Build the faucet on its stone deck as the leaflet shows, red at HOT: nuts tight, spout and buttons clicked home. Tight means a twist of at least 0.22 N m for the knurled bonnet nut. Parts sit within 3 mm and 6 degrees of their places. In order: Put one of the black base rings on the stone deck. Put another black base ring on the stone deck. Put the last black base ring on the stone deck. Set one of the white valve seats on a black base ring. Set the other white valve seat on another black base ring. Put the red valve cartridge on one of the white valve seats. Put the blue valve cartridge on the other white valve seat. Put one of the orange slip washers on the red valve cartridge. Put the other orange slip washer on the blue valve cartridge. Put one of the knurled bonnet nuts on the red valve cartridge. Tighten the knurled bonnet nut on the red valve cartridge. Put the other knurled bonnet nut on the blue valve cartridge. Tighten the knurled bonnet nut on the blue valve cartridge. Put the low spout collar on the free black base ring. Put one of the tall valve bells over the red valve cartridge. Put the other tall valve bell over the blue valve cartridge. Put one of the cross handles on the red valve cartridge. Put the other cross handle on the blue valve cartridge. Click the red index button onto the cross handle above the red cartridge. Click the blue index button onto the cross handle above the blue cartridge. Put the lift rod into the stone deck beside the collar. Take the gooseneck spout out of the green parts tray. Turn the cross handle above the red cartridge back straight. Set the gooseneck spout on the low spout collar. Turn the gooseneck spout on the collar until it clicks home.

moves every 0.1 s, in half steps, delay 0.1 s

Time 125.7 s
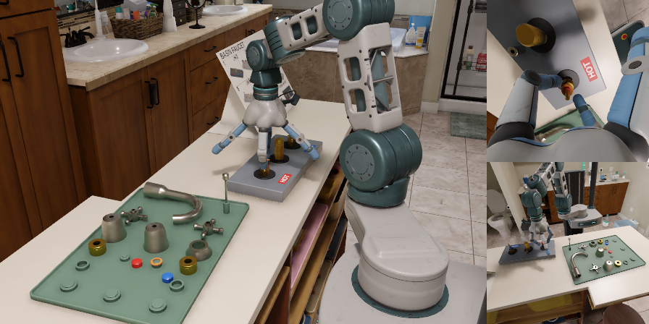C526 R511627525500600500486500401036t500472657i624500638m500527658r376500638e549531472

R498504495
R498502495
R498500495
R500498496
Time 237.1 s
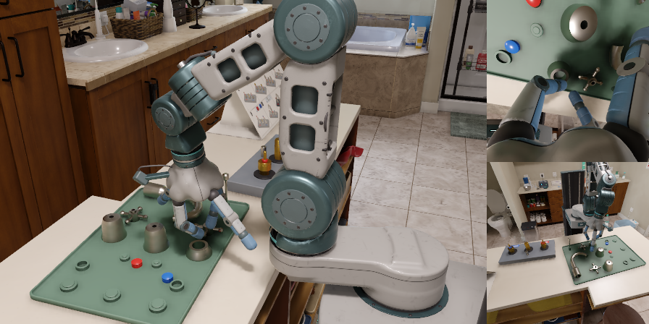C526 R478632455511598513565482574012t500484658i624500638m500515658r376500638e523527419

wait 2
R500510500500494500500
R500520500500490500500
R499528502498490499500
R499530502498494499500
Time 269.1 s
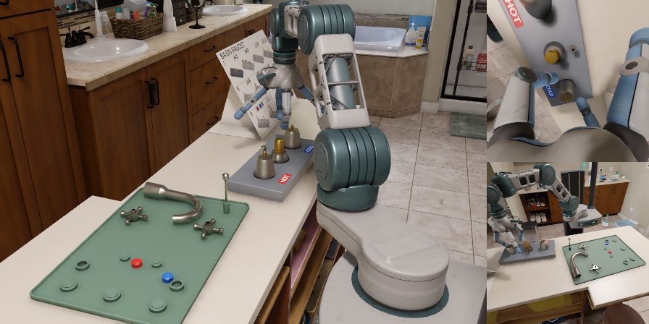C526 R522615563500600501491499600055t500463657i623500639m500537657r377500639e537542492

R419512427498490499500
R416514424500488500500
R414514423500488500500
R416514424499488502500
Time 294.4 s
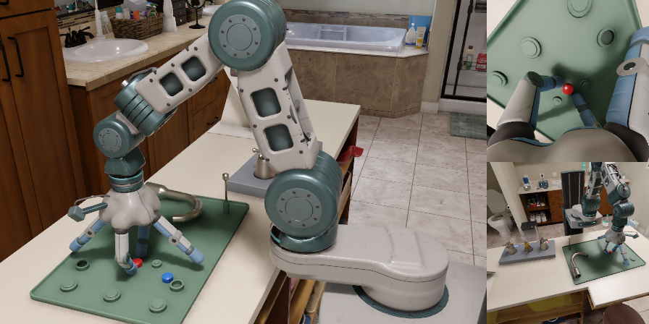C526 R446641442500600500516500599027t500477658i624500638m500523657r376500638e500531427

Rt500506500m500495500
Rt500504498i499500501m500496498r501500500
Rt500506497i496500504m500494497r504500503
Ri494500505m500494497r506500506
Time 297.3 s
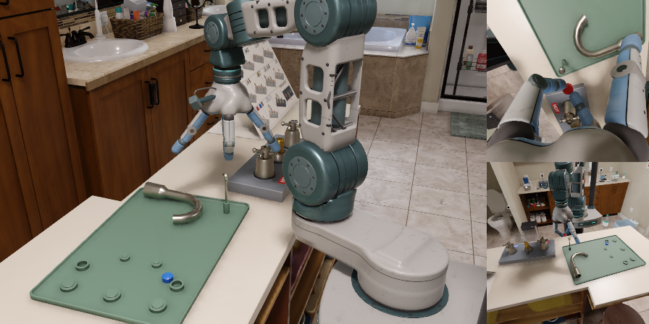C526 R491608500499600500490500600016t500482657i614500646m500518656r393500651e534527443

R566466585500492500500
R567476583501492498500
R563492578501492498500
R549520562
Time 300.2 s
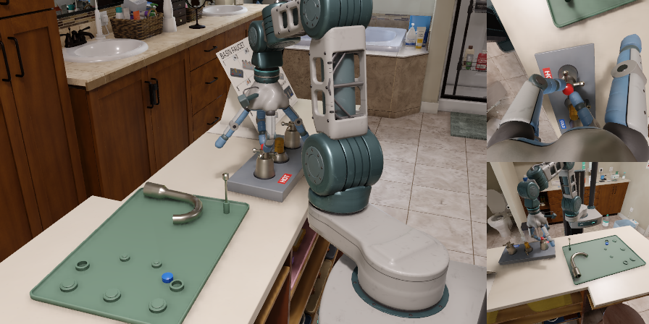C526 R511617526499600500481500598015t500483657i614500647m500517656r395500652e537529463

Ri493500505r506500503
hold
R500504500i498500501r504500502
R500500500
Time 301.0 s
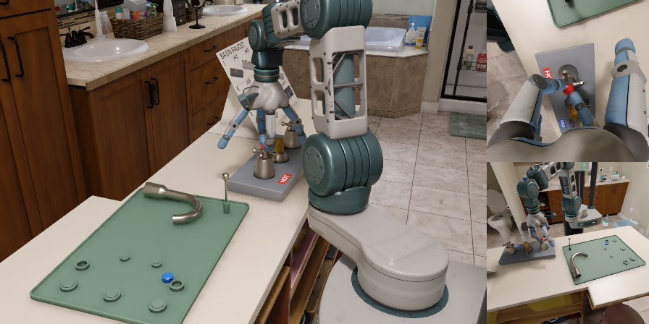C526 R511616526500600500481500598015t500483657i607500651m500517656r402500656e537529463

R500500500
R500502500
hold
hold
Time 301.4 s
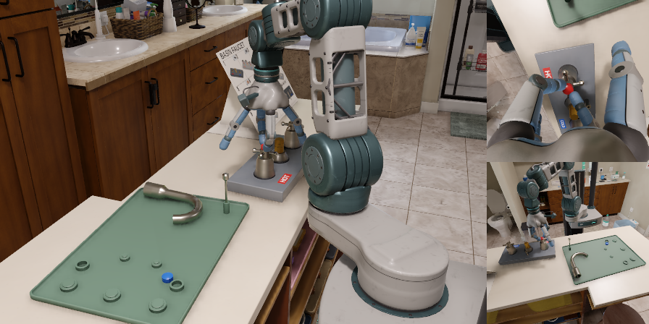C526 R511616526500600500481500598015t500483657i603500653m500517656r402500656e537529463

Rt500507497i499500500m500489495
Rt500502499m500496498
Rt500499500i501500500m500501500
Rt500497500i501500500m500503500
Rt500496500m500505500
hold
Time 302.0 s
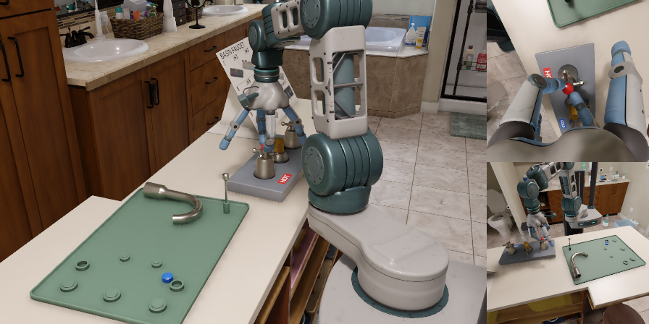C526 R511616526500600500481500598019t500481657i604500653m500518657r402500656e537529463

Ri502500498r497500498
Rt500498500i509500494m500502500r487500493
R500498500i511500493r485500491
R501484498i513500491m500502501r481500488
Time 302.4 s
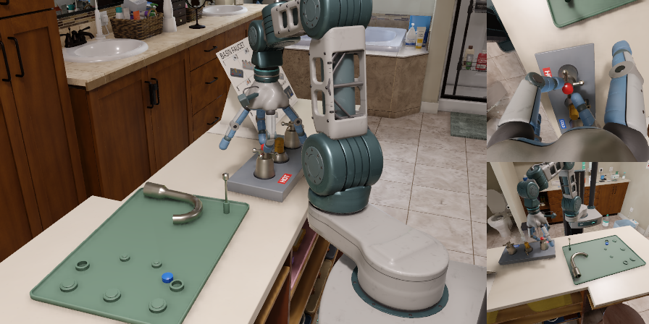C526 R511616526500600500481500598026t500477657i606500652m500522657r399500654e537529463

R499464497i511500491r485500489
R493440487500504500500r488500491
R485428472500508500500i506500495
R470444441500516500500i505500496r496500497
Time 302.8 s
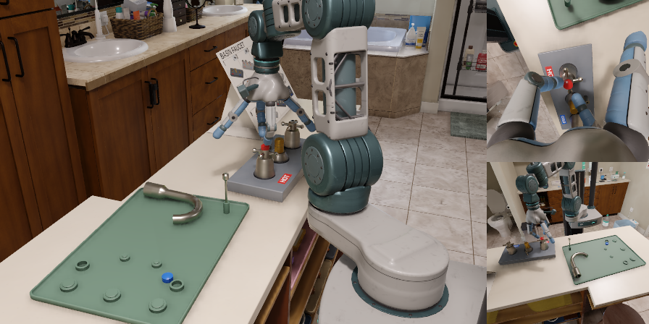C526 R511609525499600500482500598029t500476657i619500642m500524658r380500641e538528460

R455474415500522500500
R447506404498524499500
R448524402498526499500e498500440
R449532405498528499500
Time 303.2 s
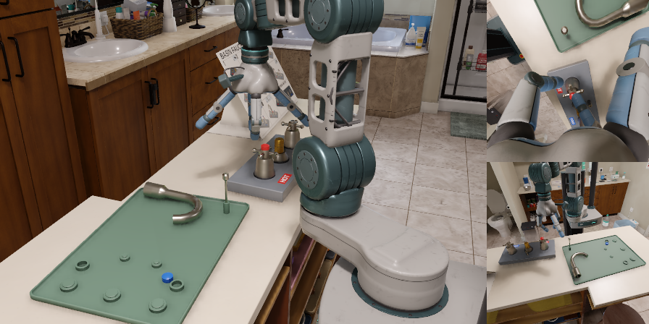C526 R503603509499600500496500600029t500476657i623500639m500524658r376500638e537527446

R450534403500530500500
R450534403500532500500
R450534403500532500500
R450534406498532499500
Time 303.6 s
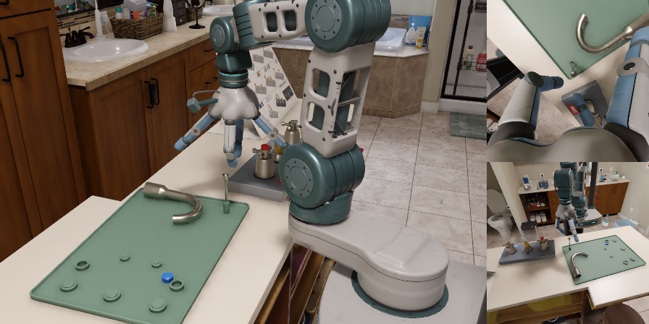C526 R492610488500600501519499598029t500476657i624500638m500524658r376500638e537527434

R449534405497532501500
R450534403499532502500
R451532404500532500500
R451532404500530500500
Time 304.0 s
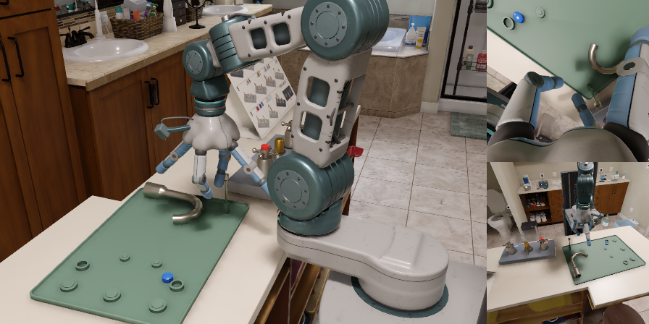C526 R481617467500600500542500591029t500476657i624500638m500524658r376500638e534528424

R449534405499528502500
R450534406499526502500
R452532411499524502500
R458532421500520500500
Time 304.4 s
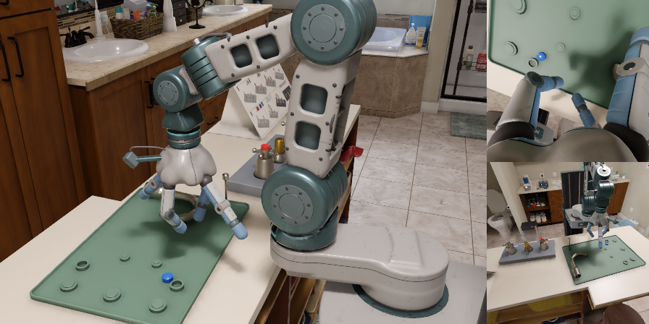C526 R471625447500600500561499579029t500476657i624500638m500524658r376500638e528527418

R466530437500516500500
R478528457499510502500
R488526476499506502500
R496518491
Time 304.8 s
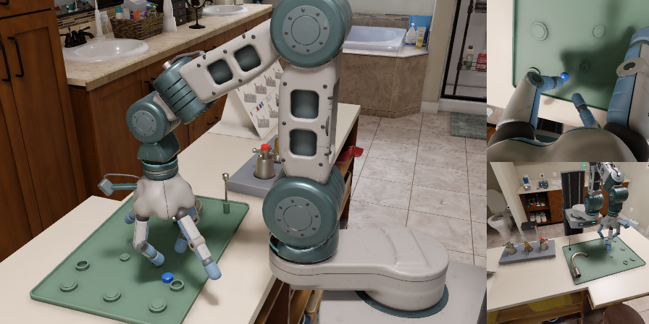C526 R463631433501600501570499571029t500476657i624500638m500524658r376500638e521527414

hold
R500502500
hold
hold
hold
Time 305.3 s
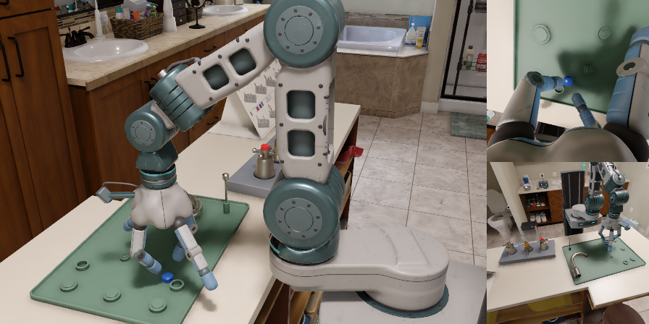C526 R463634431500600500571500571029t500476657i624500638m500524658r376500638e519527414

hold
R500510500
R499520502
R497528501
R497530501
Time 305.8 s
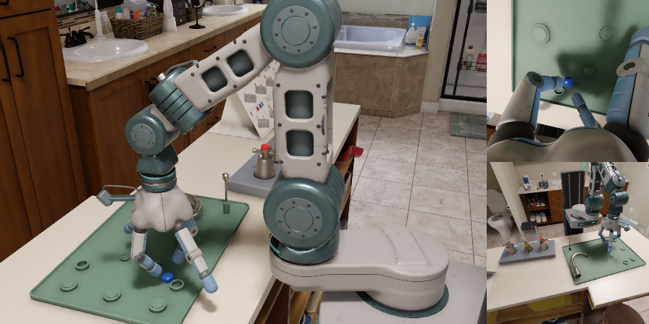C526 R463636431500600500571500571029t500476657i624500638m500524658r376500638e517527415

R500524500
R500518500
hold
hold
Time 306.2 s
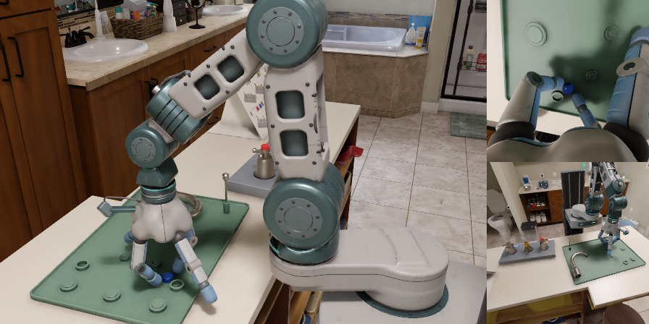C526 R462641431500600500571500571029t500476657i624500638m500524658r376500638e513528416

hold
Rt500505500m500495500
hold
Rm500494500
Rt500501500m500496499
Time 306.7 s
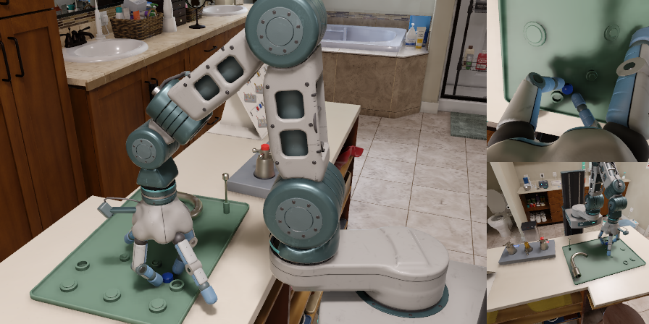C526 R462641432500600500571499570024t500480657i624500638m500523658r376500638e513528416

Rt500504498i498500502m500492496r502500502
R499502497499500502500t500504498i495500504r505500504
R500502500i494500506r507500506
Ri494500505m500495498r506500505
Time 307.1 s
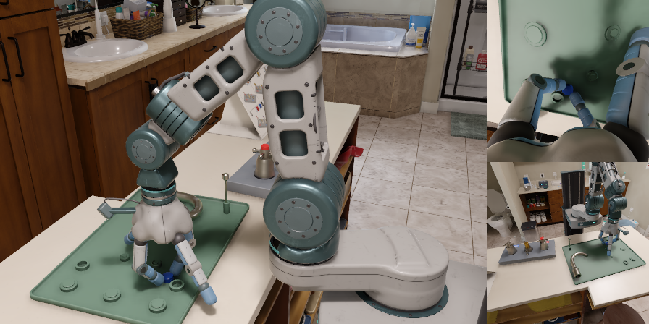C526 R462642431500600500571500571017t500482657i622500640m500518656r378500640e513528416

Ri493500505m500496499r507500505
Ri495500504r507500505
Ri495500504r506500505
Ri495500504r507500504
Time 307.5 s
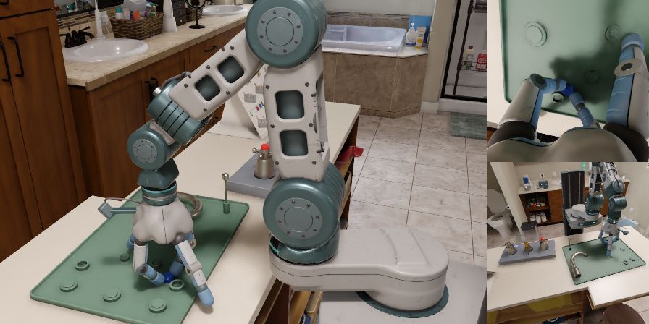C526 R462642431500600500571500571016t500482657i614500646m500518657r386500646e513528416

R500500500i498500501r504500503
Ri502500498r501500500
Ri503500498r502500501
R500498500i498500501
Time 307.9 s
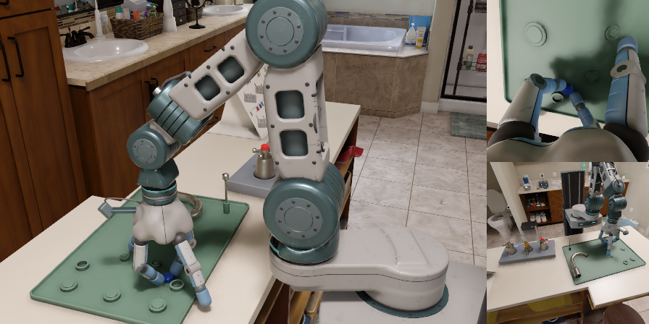C526 R462642431500600500571500570016t500482657i611500648m500518657r391500650e513528416

R500484500
R500462500i498500501m500495498
R502436501i497500501
R503414504i497500502
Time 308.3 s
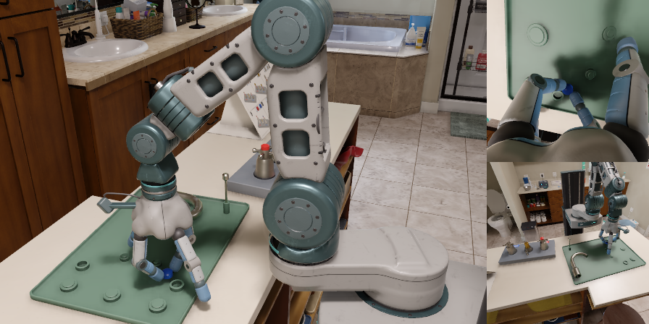C526 R462638431500600500571500570017t500482656i610500649m500518657r393500651e516527415

R509404521e556502496
R520404540499504497500
R533424565
R542450583498504499500
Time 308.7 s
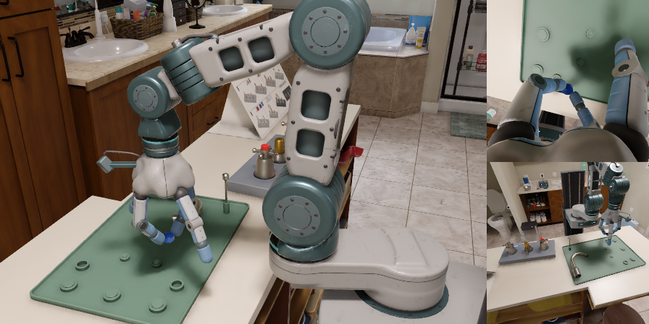C526 R464618436499600500572500570016t500482657i607500651m500518657r393500651e529527413

R549474596500506500500
R552488602501506498500
R552494602501506498500
R552496602501506498500
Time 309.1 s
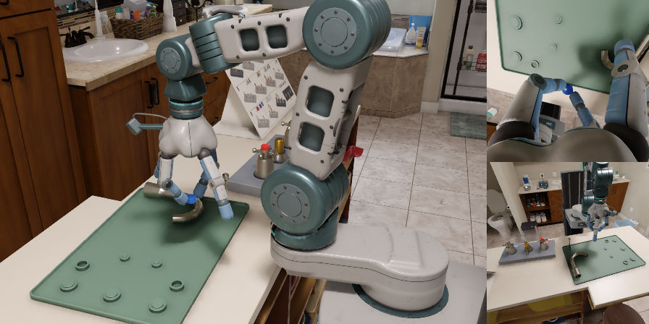C526 R474611455499600500574501567016t500482657i607500651m500518657r393500651e533528417

R552498602501506498500
R550498601500506500500
R551496600500506500500
R553496601501506498500
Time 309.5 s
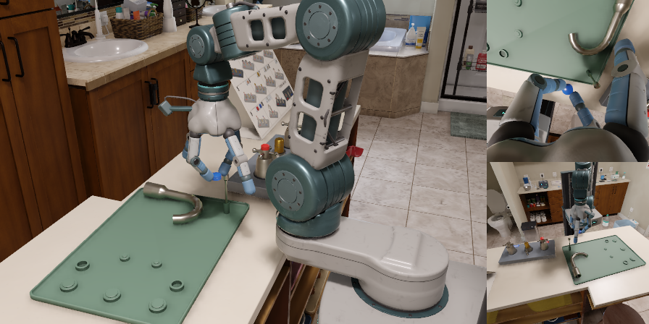C526 R485610477500600499577501564016t500482657i607500651m500518657r393500651e532528425

R552496602503508499500
R550496601502508501500
R550496601502506501500
R553498601500506500500
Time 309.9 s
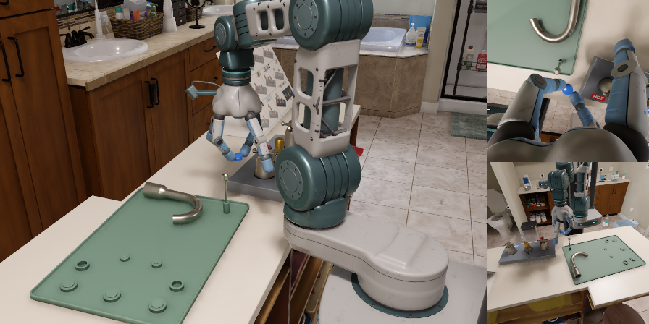C526 R496609499500600499580501560016t500482657i607500651m500518657r393500651e531527438

R553498601501508498500
R550496601503508499500
R550496601502506501500
R551496600502506501500
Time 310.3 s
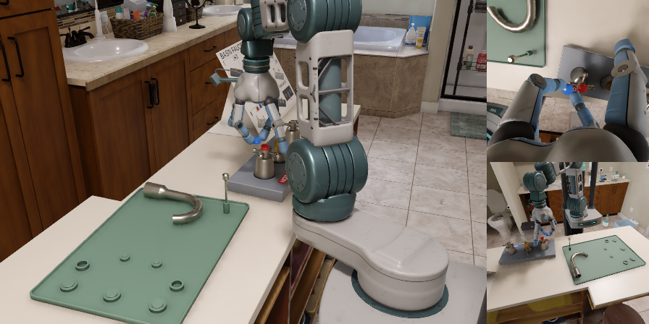C526 R507609521500600499583500556016t500482657i607500651m500518657r393500651e531528455

R553498601502506501500
R550498601503506499500
R550496601
R551496600502504501500
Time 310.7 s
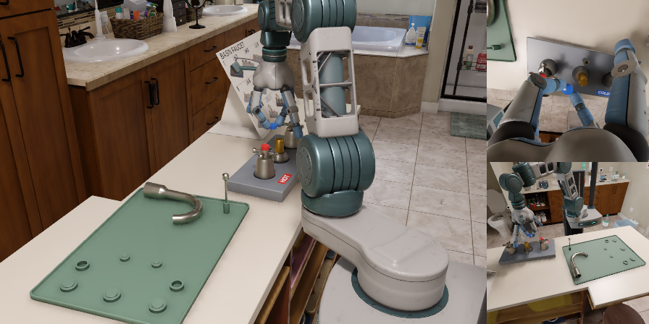C526 R518608543500600499585500552016t500482657i607500651m500518657r393500651e534533473

R550498597502506501500
R545502590
R536506573503504499500
R528510558
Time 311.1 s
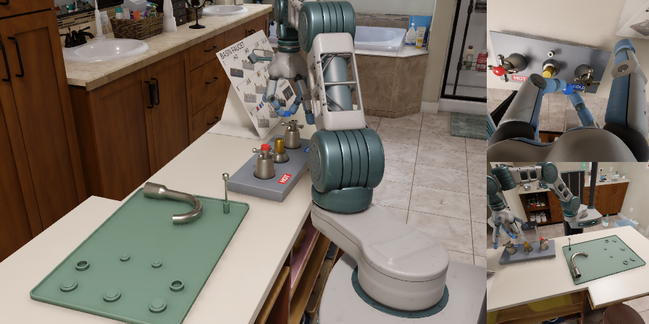C526 R528608564500600499587500549016t500482657i607500651m500518657r393500651e539543492

R517512536502502501500
R509516518
R502510505
hold
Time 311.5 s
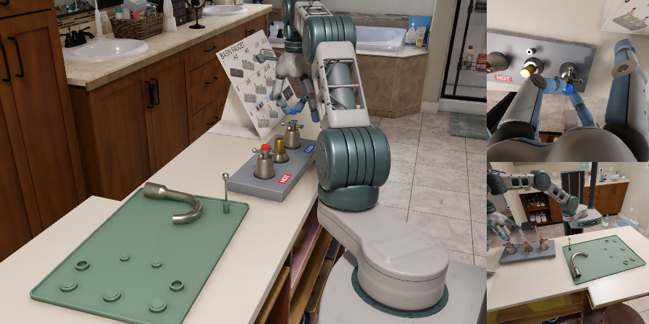C526 R533610572500600500588500548016t500482657i607500651m500518657r393500651e542549501

hold
hold
hold
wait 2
R500510500
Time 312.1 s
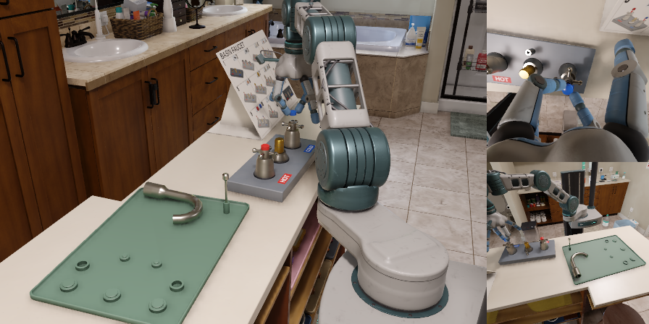C526 R532611572500600500588500548016t500482657i607500651m500518657r393500651e542549501

R500520500
R500524500
R502520501
R502516501
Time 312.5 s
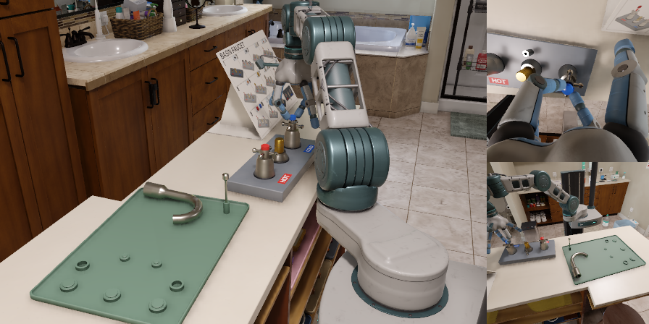C526 R532615572500600500588500548016t500482657i607500651m500518657r393500651e541549501

R500512500
R498506499
hold
R500504500
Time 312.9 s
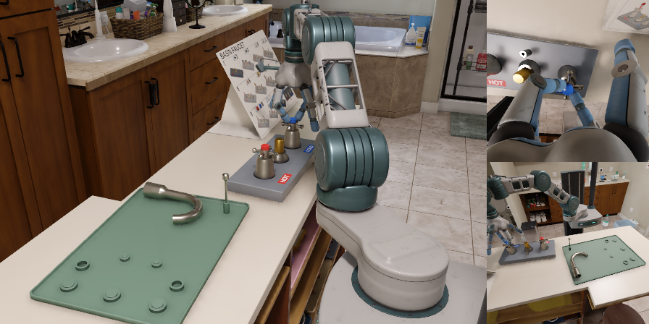C526 R533616572500600500588500548016t500482656i607500651m500518657r393500651e541550501

hold
Rt500504499m500493497
R500506500t500507497i498500501m500488494r502500501
R500508500t500509496i497500502m500486493r505500503
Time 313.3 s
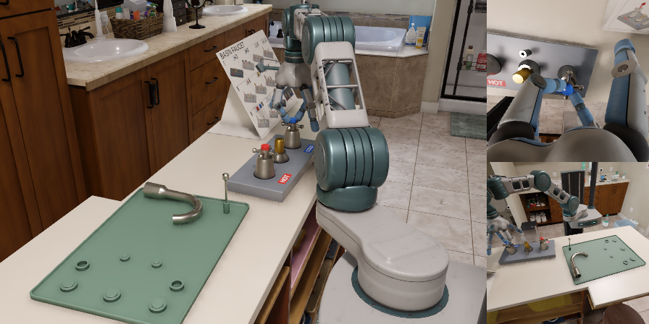C526 R533617573500600500588500548016t500482657i607500651m500518657r393500651e541549501

R500508500i496500502r506500504
R500510500i495500502r506500503
Ri496500502r505500502
Ri495500502r502500501
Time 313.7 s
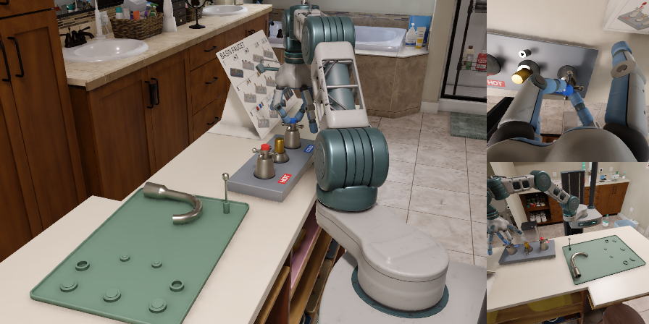C526 R533617573500600501588500548015t500483656i602500653m500517656r399500654e541550501

R498504499i496500502r502500501
R498500499
R500498500
R500494500
hold
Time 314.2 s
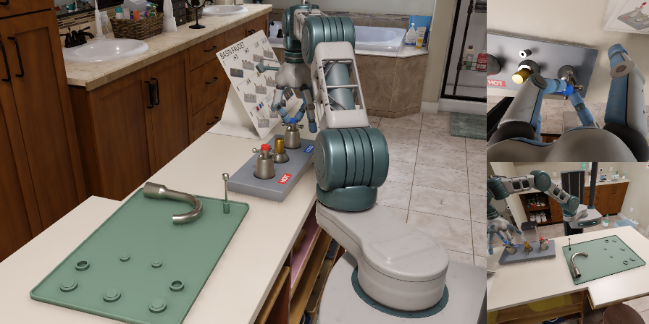C526 R533617572500600500588500548015t500483656i598500655m500517657r402500655e541550501

hold
R500500500
R500502500
hold
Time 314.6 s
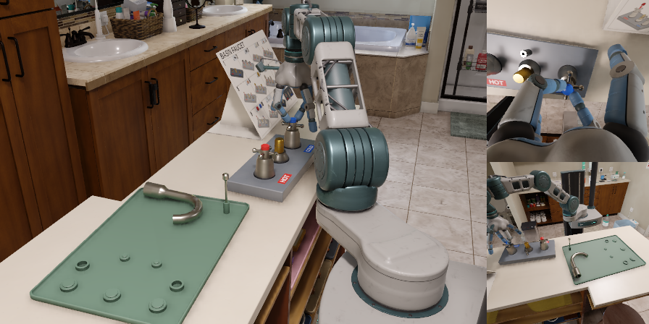C526 R533616572500600500588500548015t500483656i598500656m500517657r402500656e541550501

hold
Rt500506497m500490495r501500500
Rt500502499m500497498
Rt500499500m500501500r499500500
Rt500497500m500503500r499500500
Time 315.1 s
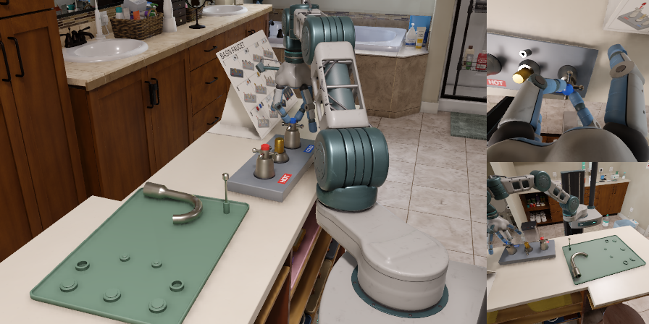C526 R533617572500600500588500548016t500483656i598500656m500517657r403500656e541550501

Rt500496500m500504500
hold
Rt500497500i506500497m500503500r494500497
Ri516500491m500502500r486500491
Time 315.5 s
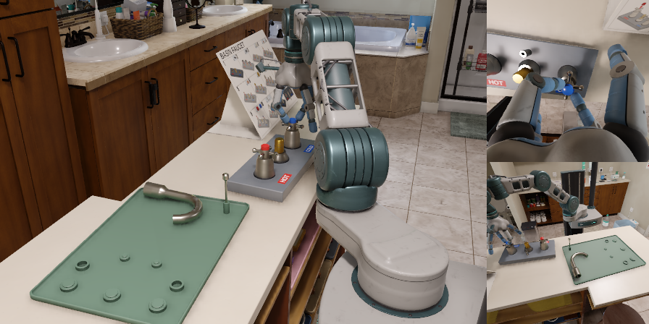C526 R533617572500600500588500548023t500479656i598500656m500521657r401500656e541550501

R500498500t500498501i518500489m500502501r482500488
R497484496t500498501i517500489r483500488
R493470487i513500490
R479464462500496500500i509500493m500501500r493500495
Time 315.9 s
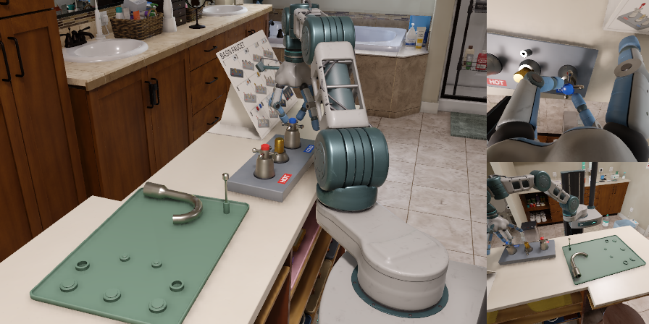C526 R532615572500600500588500548028t500476657i614500646m500524657r385500645e541549500

R462468435498492499500i505500495r495500496
R448480414498490499500r496500497
R445492403500488500500e476446413
R444498400500488500500i501500499e479452412
